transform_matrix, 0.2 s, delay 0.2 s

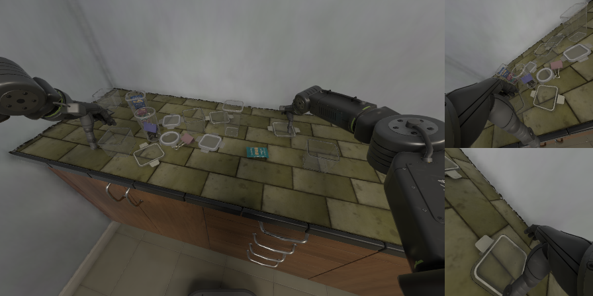R 737 -287 41, 1 -1 -100, 100 -8 1, 81, tips 13 -28 92, 18 107 92, 3 108 93, -11 108 90, -25 103 72. L 485 327 194, 0 0 -100, -100 0 0, 81, tips 13 10 103, 18 -89 104, 3 -90 105, -11 -90 102, -24 -88 86. Base. Head 0 45. Camera 136 1 485, 71 0 -71, 0 -100 0
right matrix: 0.083 0.996 0.014 0.737 0.997 -0.083 -0.005 -0.287 -0.004 0.014 -1.000 0.041; gripper: 0.081; thumb: 0.013 -0.028 0.092; index: 0.018 0.107 0.092; middle: 0.003 0.108 0.093; ring: -0.011 0.108 0.090; little: -0.025 0.103 0.072
left matrix: 0.001 -1.000 -0.002 0.485 -1.000 -0.001 0.000 0.327 0.000 0.002 -1.000 0.194; gripper: 0.081; thumb: 0.013 0.010 0.103; index: 0.018 -0.089 0.104; middle: 0.003 -0.090 0.105; ring: -0.011 -0.090 0.102; little: -0.024 -0.088 0.086
base: 0.000 0.000 0.000
head: -0.003 0.783

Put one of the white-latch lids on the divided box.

right matrix: 0.082 0.997 0.014 0.736 0.997 -0.082 -0.004 -0.288 -0.003 0.015 -1.000 0.004; thumb: 0.012 -0.028 0.092; ring: -0.011 0.108 0.091
left matrix: 0.001 -1.000 -0.002 0.485 -1.000 -0.001 0.001 0.327 -0.001 0.002 -1.000 0.194
